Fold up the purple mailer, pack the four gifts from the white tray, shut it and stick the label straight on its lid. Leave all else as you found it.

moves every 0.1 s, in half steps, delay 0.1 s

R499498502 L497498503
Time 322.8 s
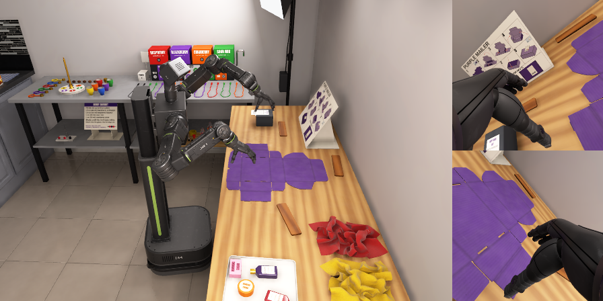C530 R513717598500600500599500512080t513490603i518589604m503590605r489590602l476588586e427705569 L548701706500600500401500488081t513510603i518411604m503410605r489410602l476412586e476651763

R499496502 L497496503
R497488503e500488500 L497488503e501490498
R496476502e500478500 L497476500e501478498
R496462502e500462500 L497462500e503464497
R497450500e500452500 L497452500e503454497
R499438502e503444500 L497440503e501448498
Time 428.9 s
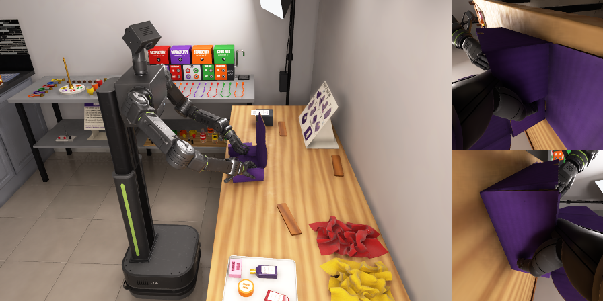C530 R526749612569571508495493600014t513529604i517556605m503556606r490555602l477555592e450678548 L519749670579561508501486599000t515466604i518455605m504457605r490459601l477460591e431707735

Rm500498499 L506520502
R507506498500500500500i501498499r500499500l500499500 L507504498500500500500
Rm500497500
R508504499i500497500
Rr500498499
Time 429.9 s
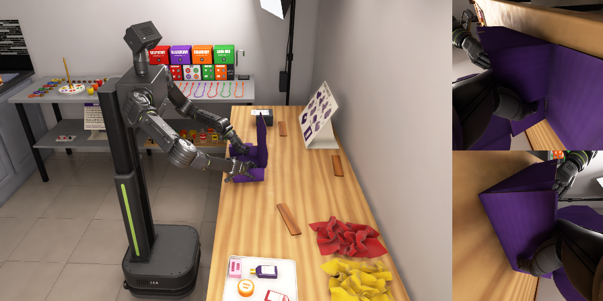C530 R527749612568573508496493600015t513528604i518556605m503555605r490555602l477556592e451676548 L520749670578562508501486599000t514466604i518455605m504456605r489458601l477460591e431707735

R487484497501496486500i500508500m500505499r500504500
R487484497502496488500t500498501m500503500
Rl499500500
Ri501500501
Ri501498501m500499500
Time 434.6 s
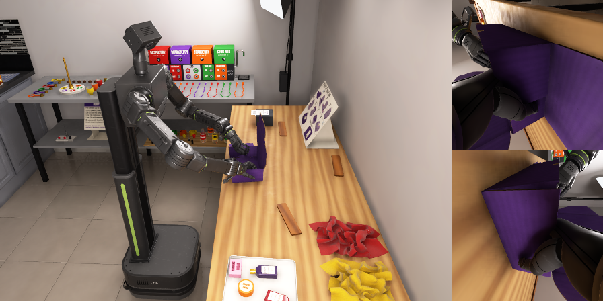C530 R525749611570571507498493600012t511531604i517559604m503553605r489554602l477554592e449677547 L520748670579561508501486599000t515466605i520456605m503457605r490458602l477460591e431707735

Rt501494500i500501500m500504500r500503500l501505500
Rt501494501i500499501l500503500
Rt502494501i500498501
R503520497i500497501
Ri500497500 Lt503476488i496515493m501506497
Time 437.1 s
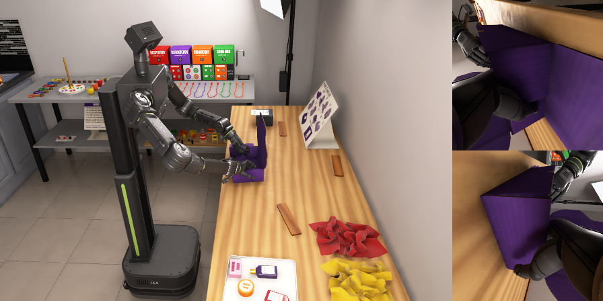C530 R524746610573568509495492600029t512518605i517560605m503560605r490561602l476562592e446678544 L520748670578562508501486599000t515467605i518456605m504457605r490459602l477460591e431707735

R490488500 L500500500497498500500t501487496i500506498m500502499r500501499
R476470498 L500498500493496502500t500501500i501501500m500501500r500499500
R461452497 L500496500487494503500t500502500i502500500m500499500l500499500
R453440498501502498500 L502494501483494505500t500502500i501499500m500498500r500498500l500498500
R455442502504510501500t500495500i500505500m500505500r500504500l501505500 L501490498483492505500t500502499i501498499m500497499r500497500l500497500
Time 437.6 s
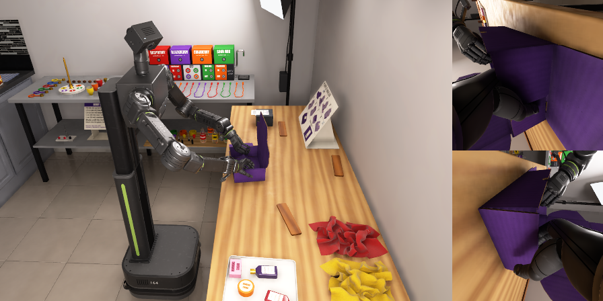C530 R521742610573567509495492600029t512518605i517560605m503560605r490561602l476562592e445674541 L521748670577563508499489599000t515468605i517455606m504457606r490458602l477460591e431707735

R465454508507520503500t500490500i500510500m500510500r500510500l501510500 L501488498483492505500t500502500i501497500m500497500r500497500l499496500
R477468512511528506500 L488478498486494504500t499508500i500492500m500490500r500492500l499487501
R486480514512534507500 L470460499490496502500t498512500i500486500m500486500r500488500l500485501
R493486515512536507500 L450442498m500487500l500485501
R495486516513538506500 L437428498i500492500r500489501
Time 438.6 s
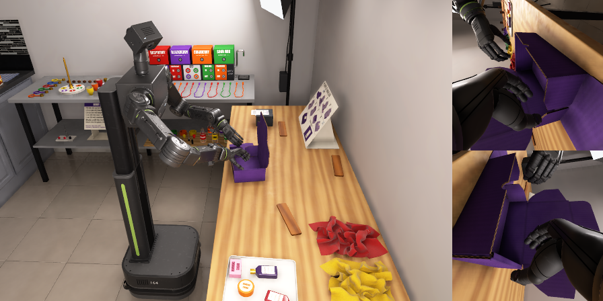C530 R514731614568573490536479591049t512508605i517570605m503570606r490571602l477572592e445668538 L509733671572569505487505599033t513483605i518437605m504437605r490437603l477436592e420708740

R498488519514536509500 L508504548472462516500l500499500
R499492520514534511500 L509506549472462516500
R500498523513528519500 L509508549472462516500e469518472
R501504524513520526500 L511508547472462516500
R504510527512510530500 L511508547472462516500
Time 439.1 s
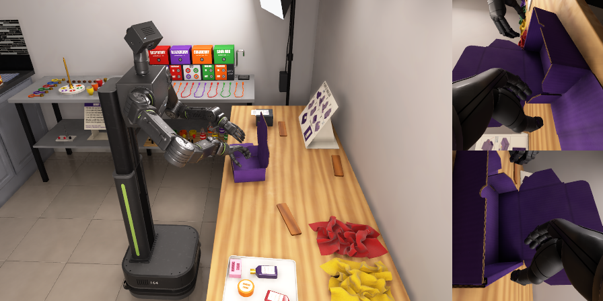C530 R514730617558579481559475577049t512508605i517570605m503570606r490571602l477572592e449670543 L511734681562578508461522589040t513487605i518434605m504434605r490434602l477432591e413710737

R506516528511504534500 L511506550472462516500
R506518528511498537500 L511506550472462516500
R507520526511496537500 L511506550472462516500
R507520526511494537500 L509506549473462517500
R507520526511494537500 L511506547473462517500
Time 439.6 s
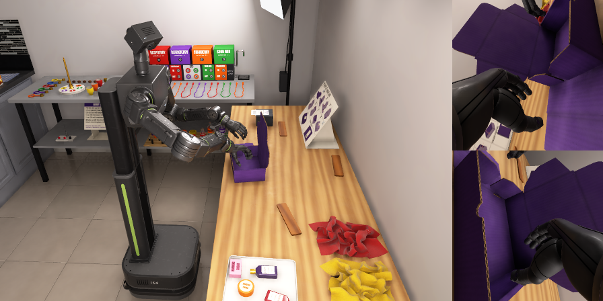C530 R515734623536592486566485573049t512508605i517570605m503570606r490571602l477572592e455667548 L513736691550587506435532569040t513487605i518434605m504434605r490434602l477432591e408713731

R507522526511496537500e541460538 L511506547472462516500
R507532523511496534500 L509506549472462516500
R506552521510496529500 L509506549472462516500
R504568514506498521500 L509506549472462516500
R502574507 L509508549472462516500
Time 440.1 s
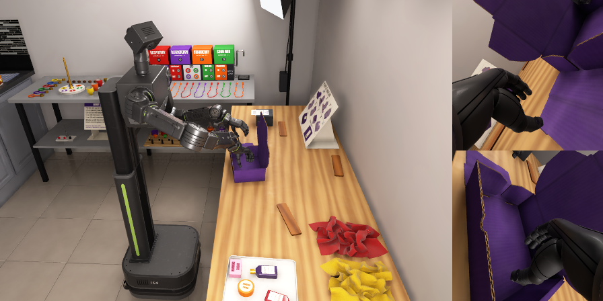C530 R516740628512599494566497575049t512508605i517570605m503570606r490571602l477572592e463661556 L515737701538593499416535542040t513487605i518434605m504434605r490434602l477432591e407716725

R499566502 L509516546471464513500
R497552500 L506532541470468509500
R497538500 L502552530468474502500
R497530500 L501568518468484495500e487504487
R497522500 L498562509475490490500
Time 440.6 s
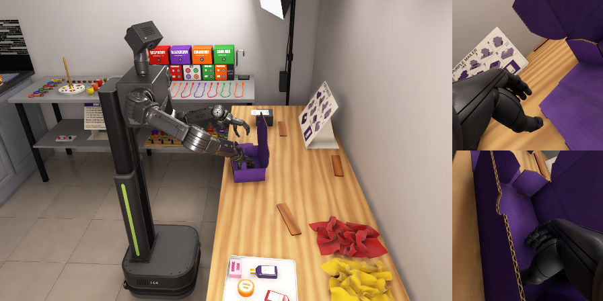C530 R516753629507600496566499575049t512508605i517570605m503570606r490571602l477572592e464668561 L517743710531594487406533512040t513487605i518434605m504434605r490434602l477432591e408718720

L499540504
Rt502501500
Ri501501500 L501506498
Rt503502501 L501502498500500500500
Rt504502501
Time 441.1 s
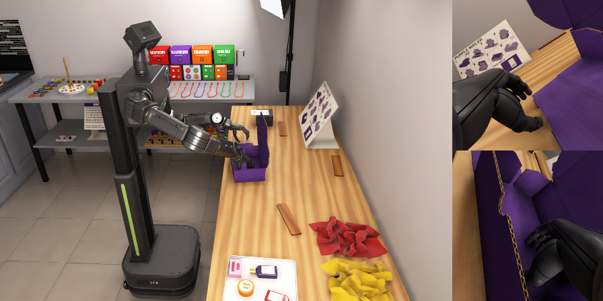C530 R516754630507600496566499575051t511506604i517570605m503570605r490571602l477572592e464668563 L517751711536590478408538504040t513487605i518434605m504434605r490434602l477432591e406718719

Rt504503501i501502501
hold
R497522495 L500504497500498500500
Ri501502501 L498508493502496501500
R498524496t505503501 L499510489
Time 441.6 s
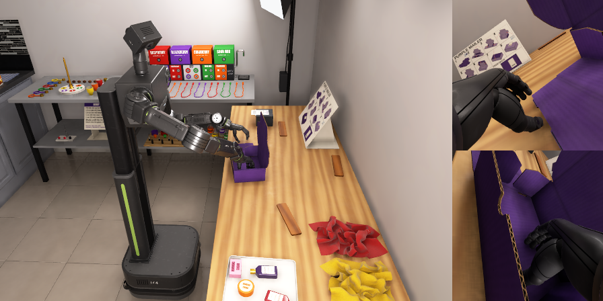C530 R516754630507600496566499575050t511507604i517570605m503570605r490571602l477572592e464668562 L517751711537590478408538504040t513487605i518434605m504434605r490434602l477432591e406718719

Rt505504500 L500506484e498502493
L502502481
R497526497i501503500 L502502481e499500504
L504500485e500500503
Rt505505501 L503498487t505500500e500500503
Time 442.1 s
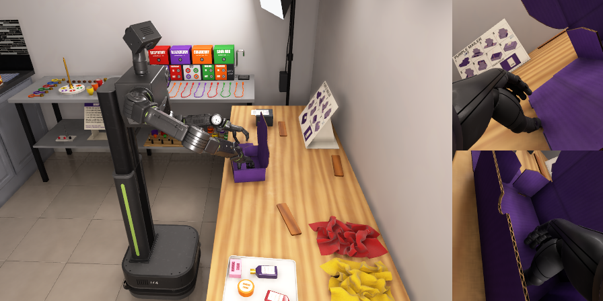C530 R516754630507600496566498575050t512507604i518570606m503570605r490571602l477572592e464668562 L516752708536591479408538503040t509487604i518434605m504434605r490434602l477432591e406718717

Rt506505501 L503488490499502502500t507500500
L503476490497506500500t510500501
L504468485497516500500t512499501
Rt507506501i502504500 L504464480498526499500t513499501
L503466474500536500500t515498501
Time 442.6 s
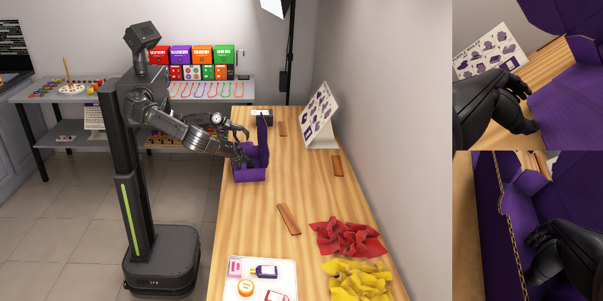C530 R516754630507600496566499575051t511507604i517570605m503570605r490571602l477572592e464668562 L517748707536591478408538506042t505488604i518434605m504434605r490434602l477432591e406718720

L503466471502542501500t517497501
Rt507507500 L502468466504546501500t518497500
Ri502505500 L501470460507546501500t519495500
Rt508507500 L501474454508546499500t520495500
Rt508508500 L498478452511544499500t520493500
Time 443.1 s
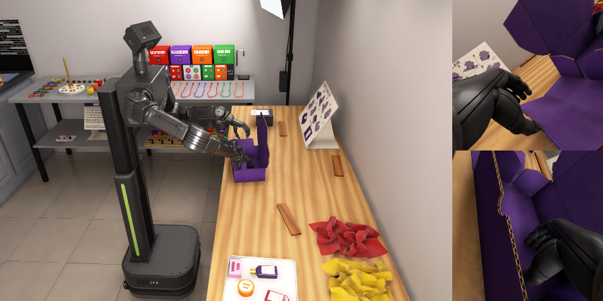C530 R516754630507600495566499575051t511506605i518569605m503570605r490571602l477572592e465668563 L517742703529591472412537531043t506490604i518434605m504434605r490434602l477432591e413711735

L498484452510542500500t521492499
L498492458509534502500t522492499
L501502483499510502500t522492499
Rt509508500 L500514510492484501500t519494499
Ri501504500 L499524533486466501500
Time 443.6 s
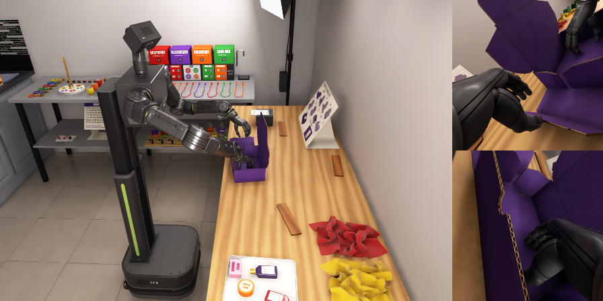C530 R516754630507600495566499575050t512507604i518571605m503570605r490571602l477572592e465668563 L516736696521594473426533558035t517482603i518434605m504434605r490434602l477432591e421707741

L499528546484458500500t509507501e449524474
L499534556486454501500t504511502e450524470
L499544558489454501500t501514503
Ri501503501 L498556553492458501500t499516503
L499564543494464501500t497515502
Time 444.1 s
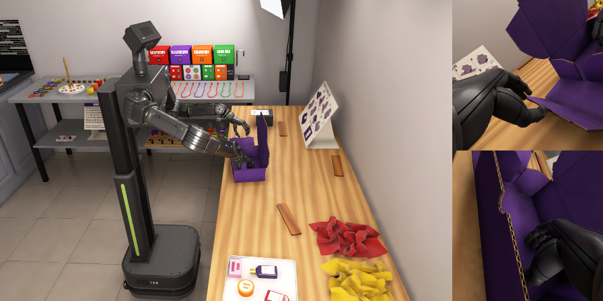C530 R516754629507600495566499575050t512508604i518571605m503570605r490571602l477572592e465668563 L516740705528591470413537532032t527479603i518434605m504434605r490434602l477432591e412710737

Rt509507501 L500550526t497512501
Ri500503501 Lt496508500
Lt491499500
Lt491494500
R498526499i500503500 L502502501500498500500t493493500
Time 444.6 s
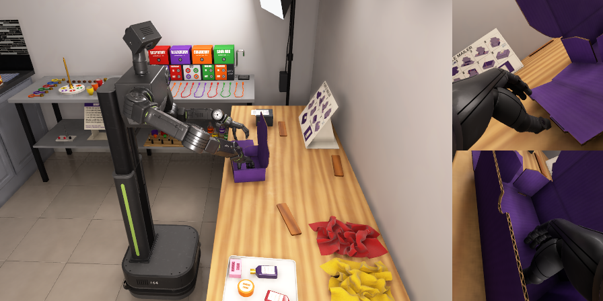C530 R516753629507600496566499575050t512508605i518571606m503570605r490571602l477572592e465668563 L516748711532591473409538518048t520494605i518434605m504434605r490434602l477432591e408713733

Rt506505500i500504500
Rt502511499i500498499m500497499
Rt502518497i500494499m500495499
Rt502520497i500492499 L504502488502502501500
R498522499t502515499i500493500m500499500 L507504469502506501500
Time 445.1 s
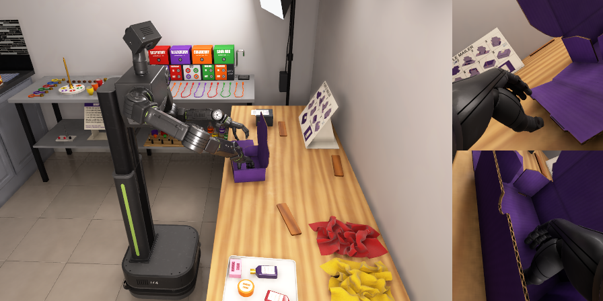C530 R516754630507600495566499575049t511508604i517571605m503568605r490571602l477572592e465668563 L516748711533591473409538517041t513488605i518434605m504434605r490434602l477432591e408713732

Rt502510500i500494500m500501500 L507496454503516500500
R498520496t502504500i500496500m500503500 L505480450504528498500
Rt502501500i501498500 L504466454507538498500
Rt501498501 L501464457508544499500t500499499r500499500
Rt501497501i501500501m500501501 L500470456511548499500
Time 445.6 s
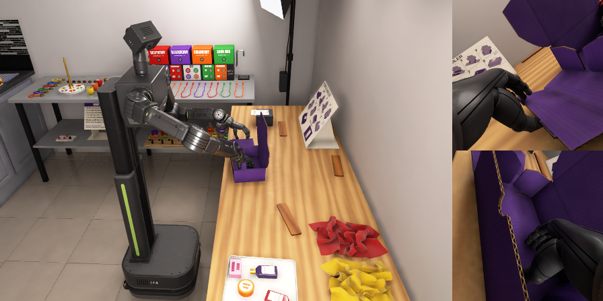C530 R516754630507600496566499575041t511515603i517569605m503568605r490571602l477572592e464668563 L517745704530591472412538529041t513488605i518434605m504434605r489435602l477432591e411712734

R497518495 L498476452513548500500
Rt502497501 L497482449516548503500t500495500i500505500m500506500r501505501l500506500
Rt502496501i501501500m500501500 L497490449518546507500t500490500i500511500m500511500r501511501l500512500
L498496452519546508500t500489500i500512500m500512500l500513500
L497502456519544508500t500492500m500505500r502510500l500505500
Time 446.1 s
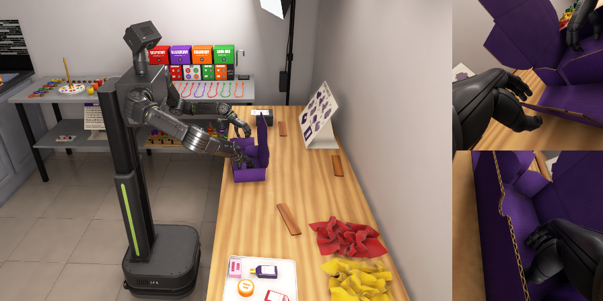C530 R516754630507600496566498575042t511515604i517569605m503569606r490571602l477572592e464669562 L517739696523593472425535556036t513485604i518436605m504436605r488434601l477435592e421706741

Rt501495501 L495510465519544508500t501492498i499504499m500502499r502511500l500504500
L498516480516540505500t502480494i499509497m500505498l500503500
L499516492515540504500t504469486i499515494m500509496r501504499
L498522496513538506500t505469485i500514494m500509497r501505498
L498528499513536506500t505472486i500511496m500507498l500505500
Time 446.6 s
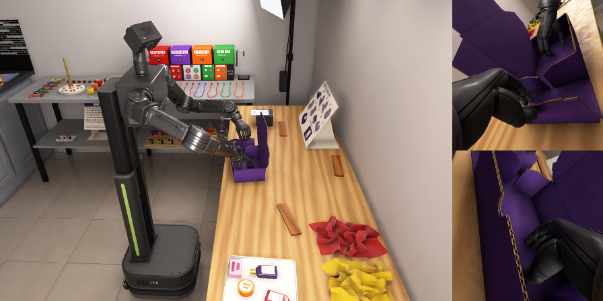C530 R516754630507600496566499575042t512514604i517569605m503570605r490571602l477572592e464668563 L516740690512597480445524580011t512472603i517450604m504447604r489445603l477445592e431703742

L498534499512536507500t504477488m500508498l500508500
L499538502511530509500t504477487i499510496r500505498
Rt502493501 Lt504476486i499512495m500509497l501507500
Ri500499500 Lm500509497r500504499l502506500
Lt504476486i499513495m501509497
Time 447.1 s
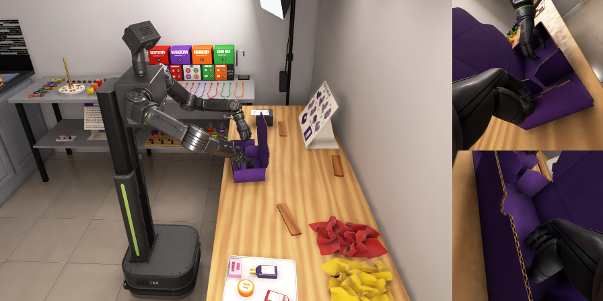C530 R515754630507600496566499575041t511517604i517571605m503570605r490571602l477572592e464669563 L516740690510599486468516593000t513464601i518455603m503451604r490446601l475448591e438700741

Lt504475486m501510497l502505500
Li498513494m501510496l502505500
hold
hold
L500526500501500514500t504480490i501511496m500507497l502504500
L501516496501502514500t501493497i501504499m500502499r500501500l501501500
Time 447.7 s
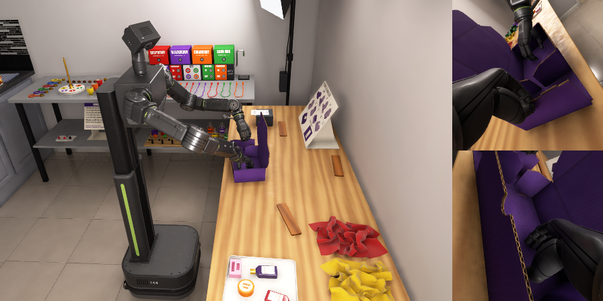C530 R515754630507600496566498575041t510517604i517571605m503570605r490571602l477572592e464669563 L516740690510599486470516594000t512464602i515455603m504452605r490447602l474449592e438700741

L501504493501504514500t501500500i500499500m500499500r500499500l500499500
L499496492t500501500i499498500m500498500r500498500l500498500
L501504493501502508500t500501500i499498500m500498500r500497500l500497500
L499518494t500502500i500498500m500498500r500497500l499496500
L500530497t501507500i500494500m500495500r500494500l501491500
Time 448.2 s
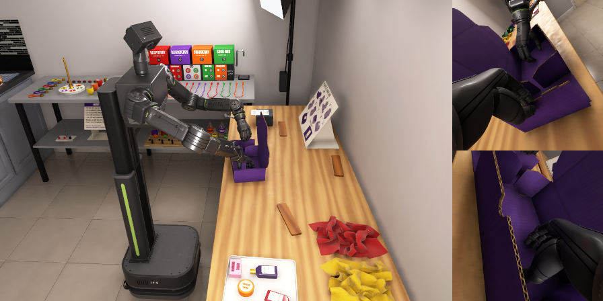C530 R516754630507600496566499575042t511514604i517568605m503570605r490571602l477572592e464668562 L515740689506599487471514595002t511466602i516453604m503450605r490446602l473450591e439700740

L498538499t501504502i502496501m500503500r500502500l503501501
L499538504t501501502i502496501m500501500r500504500l503505501
L500534513t501500502i502498501m500501500r500500501l503506501
L499534517t500497501r500499500l503507500
Lt500496500i500498500m500501499l503508499
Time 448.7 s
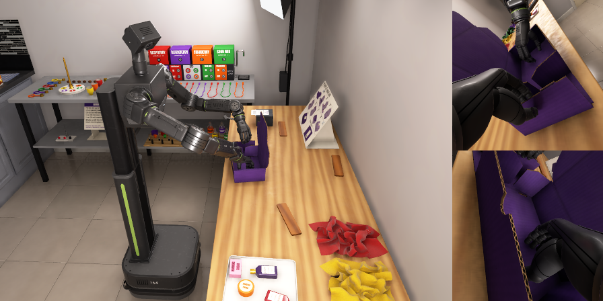C530 R515754629507600496566498575040t511517604i517571605m503570605r490571602l477572592e464668563 L516741688508599486473515595011t512470604i518447605m503446606r489441603l474444592e439700740

L500532513501498511500l502508499
Lt500495500r500502499
Lt500496500
L500532510m500503499l502507499
Lt501489495i500507498m500507497r500503499
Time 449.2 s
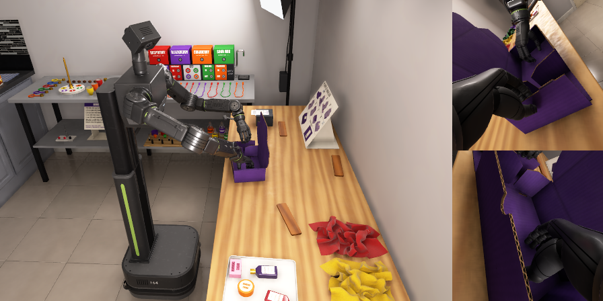C530 R515754630507600496566498575040t511517603i517571605m503570605r490571602l477572592e464669563 L515741689509599486473516595009t512465605i518445605m503443606r490438603l475442592e439700740

Lt503478488i499514496m500510496r500504499
Lt505471480i499518493m501513494r500506499
Lt504477484m501512495
L499528507504498508500t502489494i500508497m500506498r500502500l501503500
L499524502506500502500t500502501i501500500m499500500r500500499l500501500
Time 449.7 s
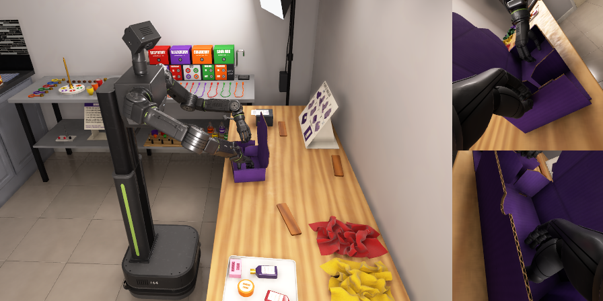C530 R515754630507600496566498575040t511517603i517570605m503570605r490571602l477572592e464669563 L515741689510598486473517595000t513455600i517447605m504444606r489439602l474441592e438700740

L498518499508500493500t500503501i500499500m499499500r500499500l500499500
L498510496509502489500t500504501i500498500m500499500r500498500l500499500
L498504493508502483500t500504501i500498500m500499500r500498500l501498500
L498496490508504481500t500504501i500498500m500498500r500498500l501497500
L498492490505502484500t500516502i500492500m500493499r500493500l502494500
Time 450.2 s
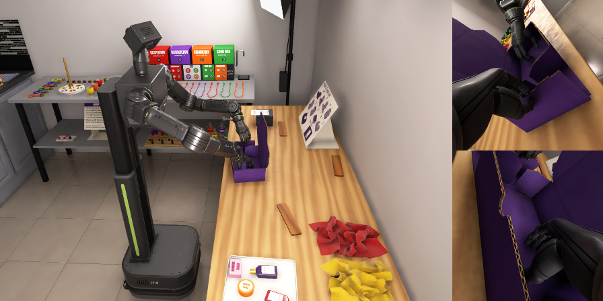C530 R516754630507600496566499575041t511515604i517568605m503570605r490571602l477572592e464668563 L515742689516598489475515596003t512459601i518444605m503442606r489436602l473440591e436701741

L498492493503502490500t500520502i500494500m500495499r500496500l502495500
L500500497500500500500t501522501i500497500m500499499r500498500l502499500
L503512497498500512500t501518500i500501500m500503500r500503500l502502500
L504520498496498520500t501512500i500502500r500504500l501504500
L504524498495498525500t501507500m500502500r500505500
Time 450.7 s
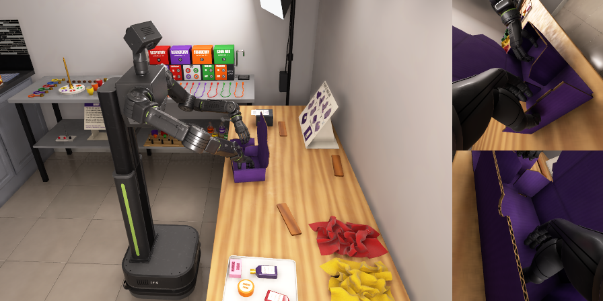C530 R516754630507600496566499575042t511514604i517568605m503570605r490571602l477572592e464668563 L515741688523597491478514596033t512484604i518439605m503438605r489432602l476436591e434701742

L503522497495498522500t501502501r500505500
Lt501498501r500505500
Lt501495501
Lt500494500
Lt500493500
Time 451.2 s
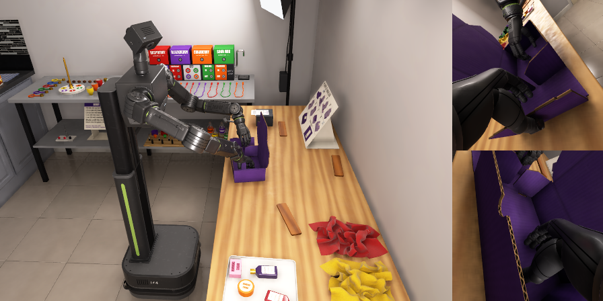C530 R516754630507600496566499575042t511514604i517568605m503570605r490571602l477572592e464668562 L515745688510599489475514596038t513490605i518440605m503440605r489439602l477438591e438701739

Lt500492500
Lt500492500
Lt500493499
Lt499494499
Lt499494499
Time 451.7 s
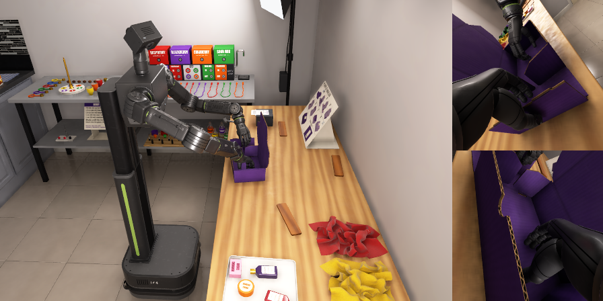C530 R516754630507600496566499575042t511514604i517568605m503570605r490571602l477572592e464668562 L515745688510599489475514596030t513483605i518440605m503440605r489440602l477438591e438701739

hold
hold
hold
L501500498t499498500i500499500r500501500l500501500
L500500503499498504500t499500500i500504500m500505500r500506500l500505500
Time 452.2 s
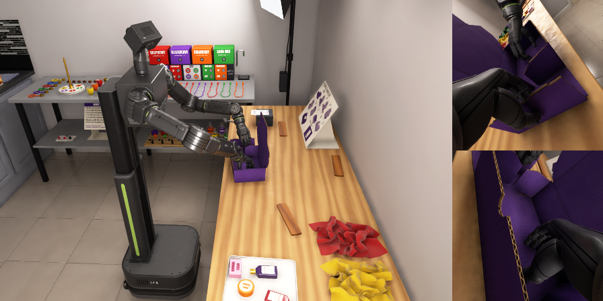C530 R516754630507600496566499575042t511514604i517568605m503570605r490571602l477572592e464668562 L515745688510599489475514596027t513480604i518440605m503440605r489440602l477438591e438701739

L500500510497494507500t500501500
L500498516497492510500m500505500r500506500l500505500
L500498516497492510500i500504500m500505500r500504500l500504500
L501498511i500504500
hold
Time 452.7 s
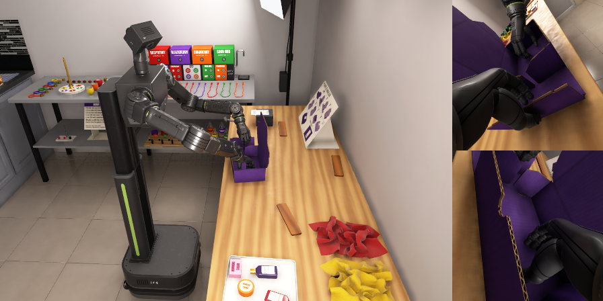C530 R516754630507600496566499575042t511514604i517568605m503570605r490571602l477572592e464668562 L515745690506599487471514595024t512481604i518444605m503445605r489447602l476444591e438701740

Lt500495500i499500500r500503500l501504500
Lt501485497i499504499m500502499
Lt502475492i499509497m501505498
L500500497t504467485i500515494m501508496l500501500
Ll500501500
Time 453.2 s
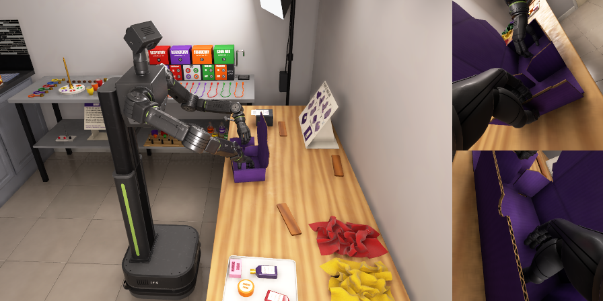C530 R516754630507600496566499575042t511514604i517568605m503570605r490571602l477572592e464668562 L515745691505599487470514594008t513471603i517450604m503450604r489450602l477449592e438701740

L501498496t503476487i500511495m500508497r501506498
L502490491502498501500i499509497r501507497
L500480487503496503500t503476487i499510496
L502472481506496502500t504474486i499510496m500508497
L502464476507496503500r500505498
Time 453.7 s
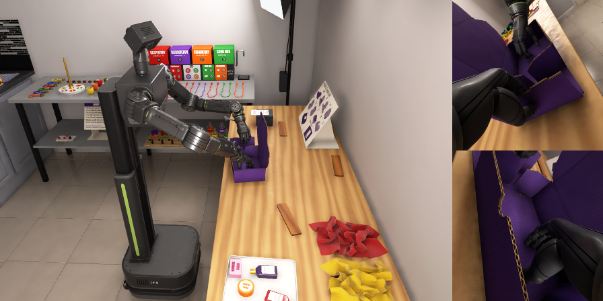C530 R516754630507600496566499575042t511514604i517568605m503570605r490571602l477572592e464668562 L515744690505599488470513594000t513467602i517457602m503454603r490450602l477447592e439700740

L504456467507494503500l500504499
L505450455509492505500t505473485m501508497
L507446441512490504500e533482494
L507448428512486504500e545474492
L507456421510486503500l499504499e548474488
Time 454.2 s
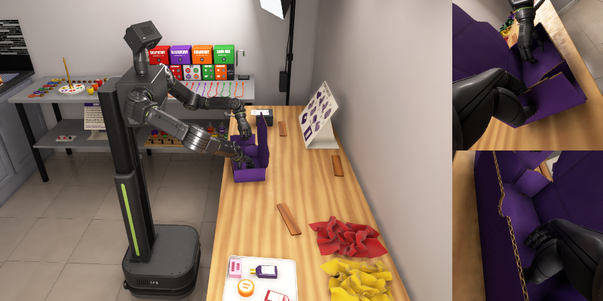C530 R516754630507600495566499575042t511514604i517568605m503570605r490571602l477572592e464668562 L516735684502600494466506594000t512468602i519459602m503455604r489451602l478446592e443698739

L508466417507486503500t506471484i498507497m500506497e544484474
L507478418503488503500i498506497
L508488427t505477489i499505498m500504498r501503499l499503500
L506494458t502492497i500502499m501502499r500501500l499501500
L502498494496494499500t500501500i501500500m501500500r500500499l500499500
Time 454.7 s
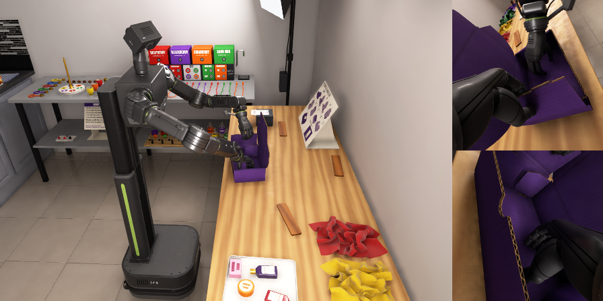C530 R516754630507600496566499575042t511515604i517568605m503570605r490571602l477572592e464668563 L517727669500600501460499592000t511469602i518460602m503455604r489450602l478444592e452695734

L499496520494496498500t500501500i501499500m500499500r500499500
L496496533493496497500t500501500i501497500m500498500r500498500l499498500
L497492542491498495500t501500500i501497500m500497500r500497500l500498500
L497490549488500496500t501503500i501493501m500492500r500494500l500495500
L496480553487500494500t502511500i501485502m500486500r500490500l499490500
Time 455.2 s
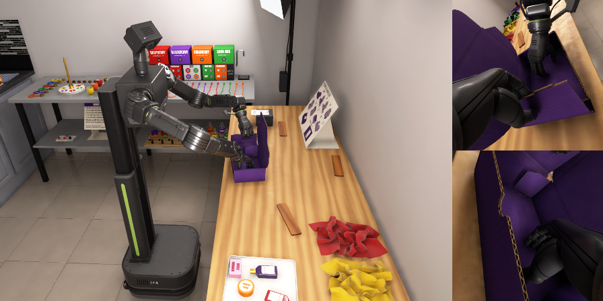C530 R516754630507600496566499575042t511515604i517568605m503570605r490571602l477572592e464668562 L517726672501600497458503591005t511473603i519458602m503453604r489448603l478442592e449695737

L494470552485500493500t502514501i499483503m500486501r500490500l499493500
L496450543485500493500t501510501i499486502m500490501l499495500
L496440530485500493500t500504501i498492501l499500500
L497450516m500498500
Lt500499500i499498500
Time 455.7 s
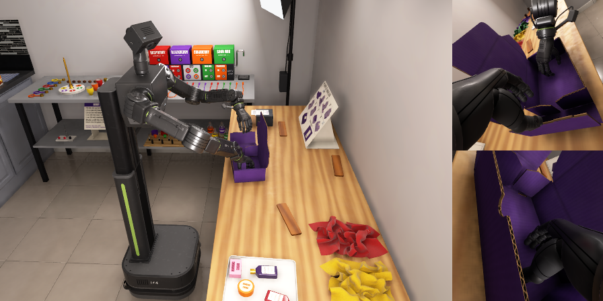C530 R516754630507600496566499575042t511515604i517568605m503570605r490571602l477572592e464668562 L516718681506599487459515590035t513486604i519439605m503438605r489437602l477433592e444692746

L500490500t500499500i499499500l500501500
Lt500499500
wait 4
L503502497
hold
hold
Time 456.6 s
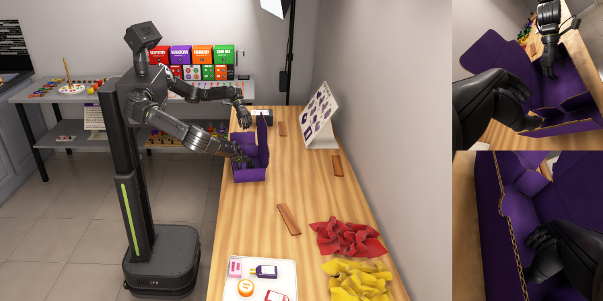C530 R516754630507600496566499575042t511515604i517568605m503570605r490571602l477572592e464668562 L516715682507599485459517590035t513485605i518437605m503437605r489437602l477435592e443691747

hold
hold
L493510525491492492500t500505500i500495500m500495500r500495500l500495500
L485522550481486485500
L479534570473482476500
L477538576472480475500i500498500
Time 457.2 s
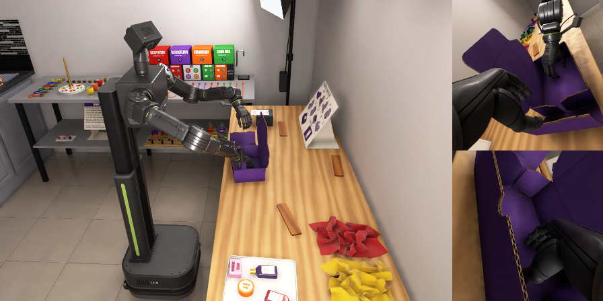C530 R516754630507600496566499575042t511515604i517568605m503570605r490571602l477572592e464668562 L515716685511598481457522587041t513488605i518434605m503434605r489433602l477431592e439692750

L480550566473482476500
L484564551475484480500
L492576529480490484500
L496578512484496487500
L500556500
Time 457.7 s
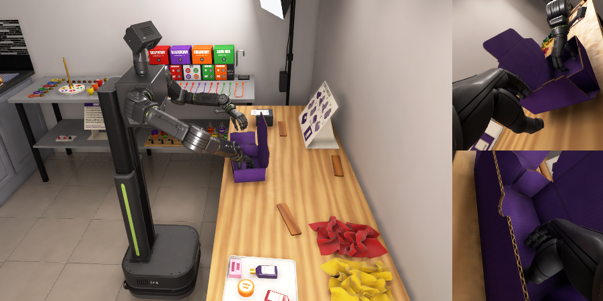C530 R516754630507600496566499575042t511515604i517568605m503570605r490571602l477572592e464668562 L512727698529589465453546575045t513489605i518432605m503432605r489432602l477430592e420697753

L501530496
hold
L500502497500500500500
hold
hold
L500500497
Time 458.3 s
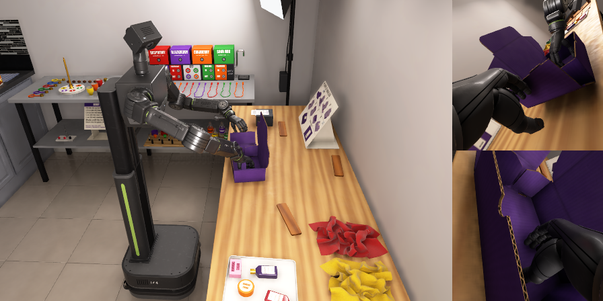C530 R516754630507600496566499575042t511514604i517568605m503570605r490571602l477572592e464668563 L512734698533586461454550573045t513490605i518432605m503432605r489432602l477430592e418701749

L500500487497502497500t500505500i500495500m500495500r500494500l500495500
L502498466489504494500t500508500i500492500m500492500r500492500
L504496444482510491500t500507500
L508492429476518488500l500497499
L510492421475524490500
L514494416479528494500
